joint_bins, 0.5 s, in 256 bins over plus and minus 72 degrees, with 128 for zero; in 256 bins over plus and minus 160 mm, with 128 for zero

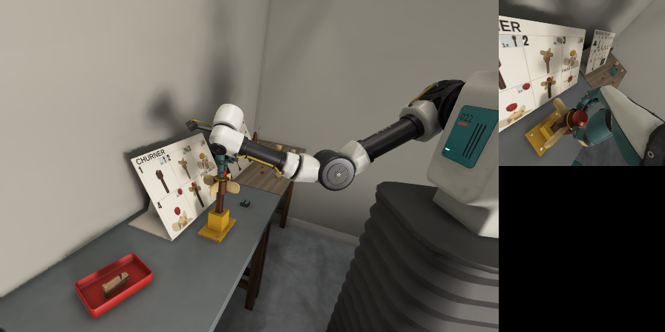R joints 48 -11 58 -45 -103 81, 590 -238 236, 0 1 -100, 9 -100 -1, 34, tips 14 22 124, 25 71 125, 6 72 125, -10 43 56, -22 42 51. Torso joints 443. Base. Camera 475 472 563, 3 -92 -38, -99 -8 11

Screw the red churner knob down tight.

107 139 176 176 152 26 93 128 128 128 127 129 128 129 128 128 128 127 133 128 127 133 128 128 128 128
